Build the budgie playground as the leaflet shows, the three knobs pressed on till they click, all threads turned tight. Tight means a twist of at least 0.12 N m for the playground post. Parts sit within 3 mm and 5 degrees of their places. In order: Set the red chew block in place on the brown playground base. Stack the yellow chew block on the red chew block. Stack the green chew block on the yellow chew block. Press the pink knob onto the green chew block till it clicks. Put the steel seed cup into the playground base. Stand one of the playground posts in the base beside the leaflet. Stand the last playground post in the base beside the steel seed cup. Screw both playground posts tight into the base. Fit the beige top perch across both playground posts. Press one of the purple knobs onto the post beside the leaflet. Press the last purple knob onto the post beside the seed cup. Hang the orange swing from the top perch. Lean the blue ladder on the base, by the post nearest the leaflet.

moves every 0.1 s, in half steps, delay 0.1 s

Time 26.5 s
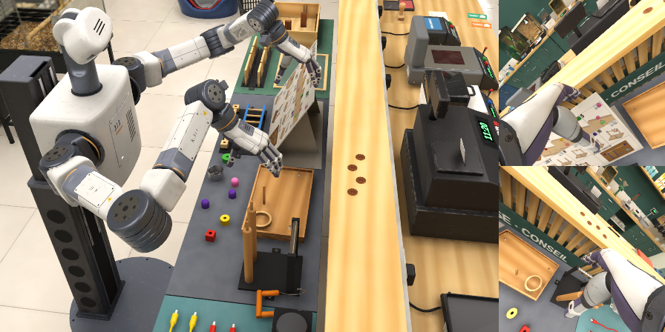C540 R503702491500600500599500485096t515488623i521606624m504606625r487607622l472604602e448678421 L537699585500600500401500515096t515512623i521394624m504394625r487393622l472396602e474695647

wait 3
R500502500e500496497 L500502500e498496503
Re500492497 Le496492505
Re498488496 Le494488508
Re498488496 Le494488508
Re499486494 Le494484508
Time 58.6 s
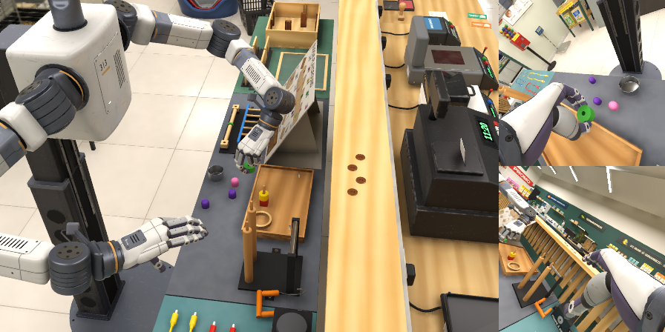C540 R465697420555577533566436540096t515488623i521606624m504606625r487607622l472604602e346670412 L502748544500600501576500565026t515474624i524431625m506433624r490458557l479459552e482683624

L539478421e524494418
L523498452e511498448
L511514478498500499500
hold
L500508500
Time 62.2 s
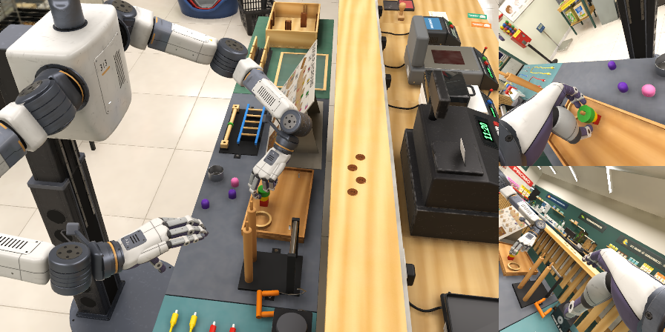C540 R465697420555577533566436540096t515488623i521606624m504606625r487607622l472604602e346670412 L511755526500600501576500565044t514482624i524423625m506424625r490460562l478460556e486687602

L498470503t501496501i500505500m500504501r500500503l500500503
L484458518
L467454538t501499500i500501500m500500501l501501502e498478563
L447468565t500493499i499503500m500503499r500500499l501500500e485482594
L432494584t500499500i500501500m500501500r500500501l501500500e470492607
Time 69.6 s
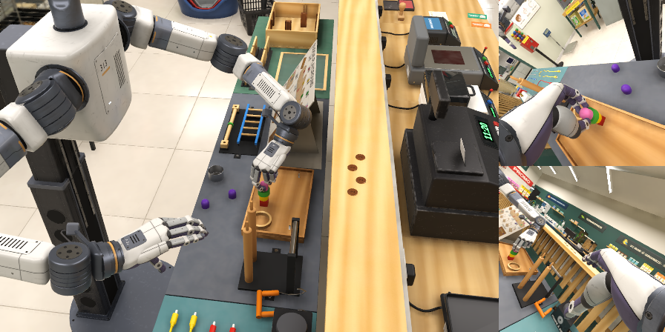C540 R465697420555577533566436540096t515488623i521606624m504606625r487607622l472604602e346670412 L511750527500600493575505566019t516470624i525434625m506438624r490457556l478458551e486686606

Lt499508501i499494500m500492501r500503503l500500503
L500500500t500505501i499498500r500502506l500501503
Lr500501504l501502505
L498492499
L500478500r500500502l500500503
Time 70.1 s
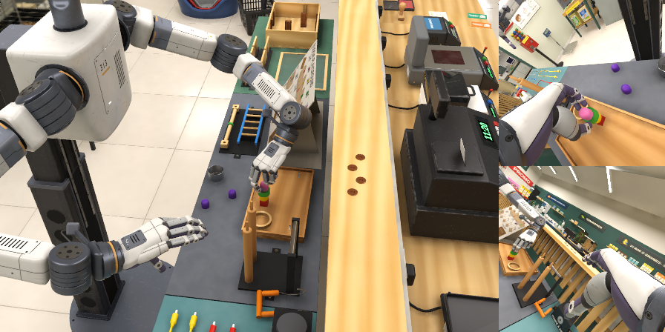C540 R465697420555577533566436540096t515488623i521606624m504606625r487607622l472604602e346670412 L511750527500600493575505566033t515477625i524429625m506429625r490460561l478460555e486686606

L489472512t500512500i500488500m501489501r500500502l500500502
L466480532503500500500t500515500i500485501m501486501r500500502
L442496554i500487500r500500502
L425512574504500501500r500500502l501500501
L416520582504500501500r500500502e462500594
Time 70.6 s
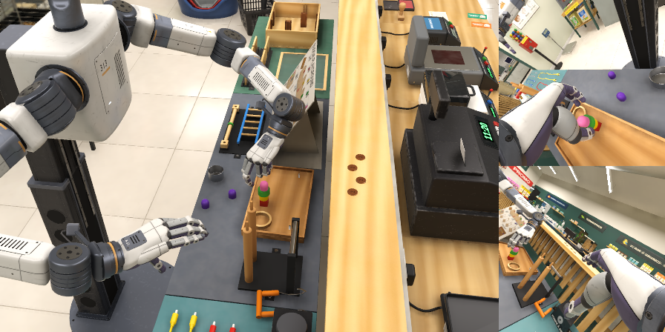C540 R465697420555577533566436540096t515488623i521606624m504606625r487607622l472604602e346670412 L503746534500600495575503566060t515491625i524416626m507416626r490460564l478461559e482685621

L412524584504500501500e459494592
L411524583504500501500
L412524581506500502500
L419524575
L432526564504502501500
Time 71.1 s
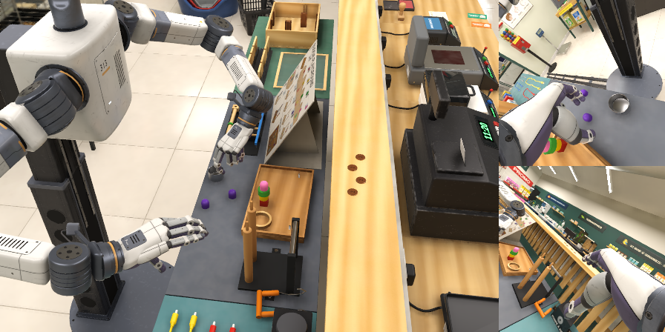C540 R465697420555577533566436540096t515488623i521606624m504606625r487607622l472604602e346670412 L483752554500600499575501566062t515492625i524415625m507415626r490460566l479461559e472684639

L454526545
L475526524
L492522507
hold
hold
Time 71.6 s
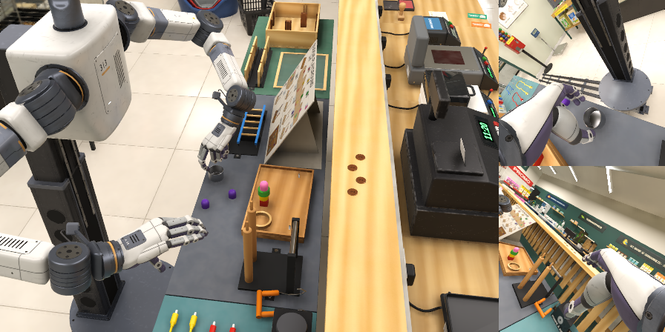C540 R465697420555577533566436540096t515488623i521606624m504606625r487607622l472604602e346670412 L472758564500600500576500565062t515492625i524415625m507415626r490460566l479461559e465684648

L500500500
hold
hold
L500520500
L500538500
L500546500500498500500e501514488
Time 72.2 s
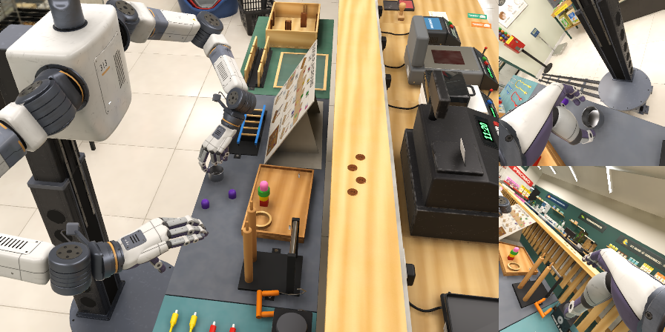C540 R465697420555577533566436540096t515488623i521606624m504606625r487607622l472604602e346670412 L472761564500600501576500565062t515492625i524415625m507415626r490460566l479461559e465685647

L500540500t500494500i500506500m500506500
L500526500t500488500i500512500m500512500
hold
L500500500t500496500i500505500
Lm500502499
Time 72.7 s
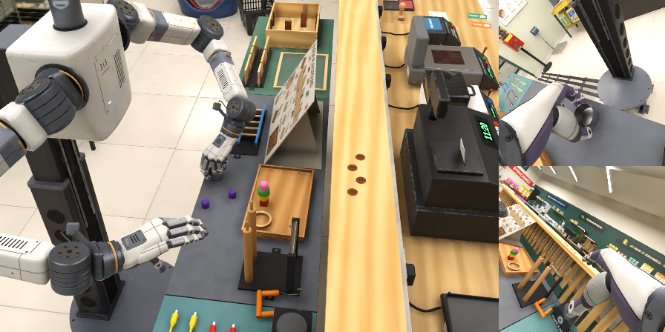C540 R465697420555577533566436540096t515488623i521606624m504606625r487607622l472604602e346669411 L472768564500600501575500566045t515484625i524424625m507424626r490460566l479461559e465688645

Lt500491498i499503499m500505498r500500498l500500499
Lt501483497i499506499m499507497r500500497l500500497
Lt501482497i499507499m499508498
L500498500t501482497i499509499m500510498r500500497
L500484500r500500497l501499498
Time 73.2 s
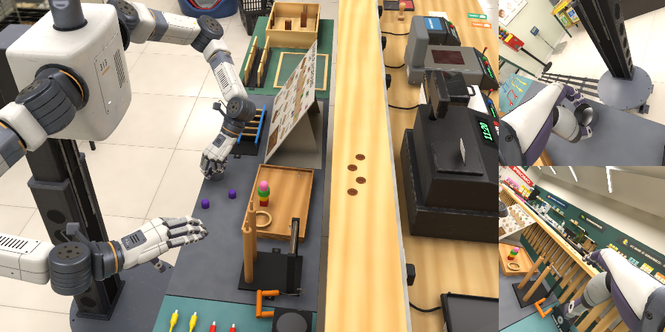C540 R465697420555577533566436540096t515488623i521606624m504606625r487607622l472604602e346669412 L472767564500600501575500566043t516483624i524425625m506425625r490460563l479461557e465687646

L499468494l501499498
L498452469m500510497r500500497l501499498
L495448439t500483497l500500498
L498450406r500499497l500500498
L505456386e557508417
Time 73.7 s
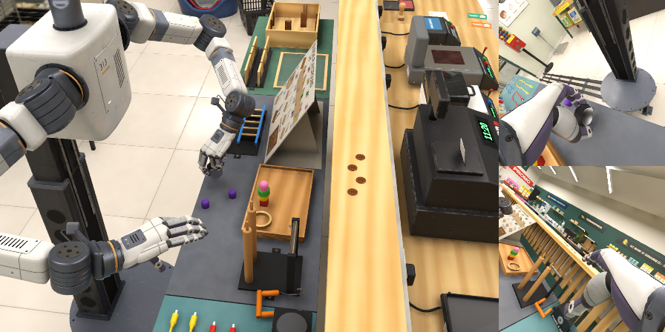C540 R465697420555577533566436540096t515488623i521606624m504606625r487607622l472604602e346669412 L472758556500600501575500566043t515483624i524426625m506425626r490460559l479460554e468686644

L527462383i499507499m500509498r500499498l500499498e560506403
L554468391e555500399
L577472403t501484498r500499499
L592476414l500499499
L599478417t501485498r499499499
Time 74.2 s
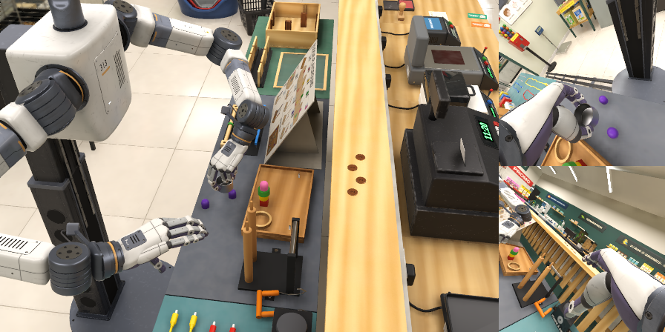C540 R465697420555577533566436540096t515488623i521606624m504606625r487607622l472604602e346670412 L487749526500600501575500566043t515483625i524425625m506425626r490458557l478458551e483687615

L597482420500500500500r499499499
L589494424t500486498i499506499m500508498
L574510438e510490403
L550536460t500487498e501502426
L529556482e491516451
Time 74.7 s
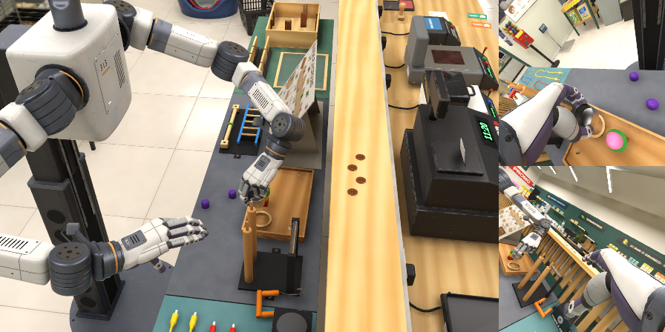C540 R465697420555577533566436540096t515488623i521606624m504606625r487607622l472604602e346669412 L506748510499600501575500566043t515483625i524426625m506425626r490457556l478458551e487685593

L511556496e488522473
L503540500
L499522502
hold
hold
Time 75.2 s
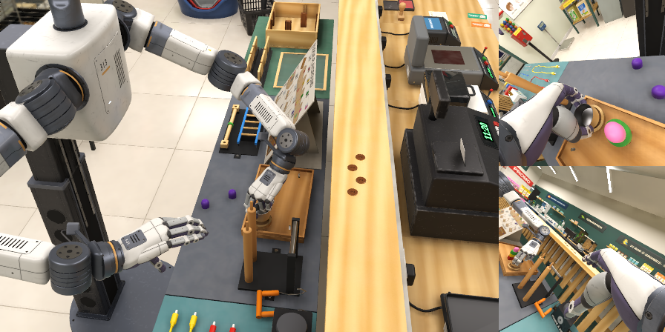C540 R465697420555577533566436540096t515488623i521606624m504606625r487607622l472604602e346669412 L508758508499600501575500566043t515484625i524426625m506425626r490457556l478458551e485689585

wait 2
L500502500
L497506498498500499500
L497510498
L498512499498500499500
L498510499
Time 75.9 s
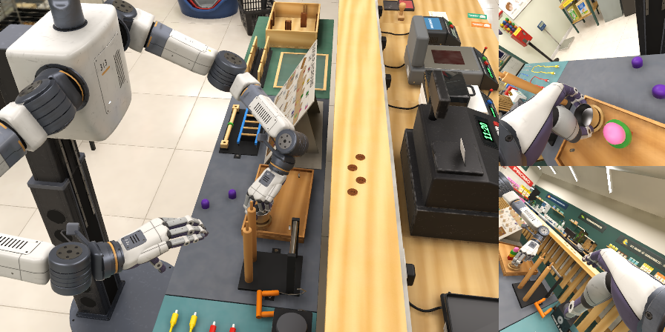C540 R465697420555577533566436540096t515488623i521606624m504606625r487607622l472604602e346669412 L508760508500600500575500566043t515484625i524426625m506425626r490457556l478458551e484690585

L498510499
L500510500
L500512500
L500510500
L500508500
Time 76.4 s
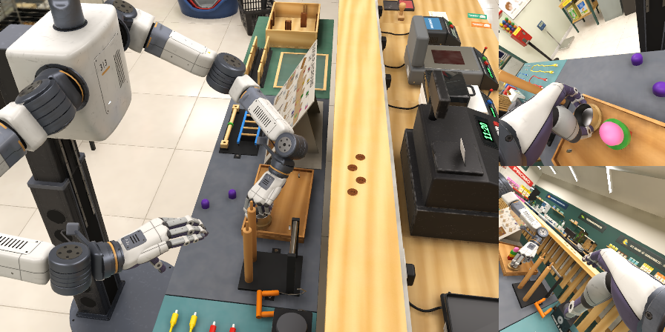C540 R465697420555577533566436540096t515488623i521606624m504606625r487607622l472604602e346669412 L507762508500600500575500566043t515484625i524426625m506425626r490457556l478458551e484691585

hold
hold
hold
Lt501493499i500503499m500504499
Lt501500500i500501500m500501500
Lt500502500i500498500m500498500
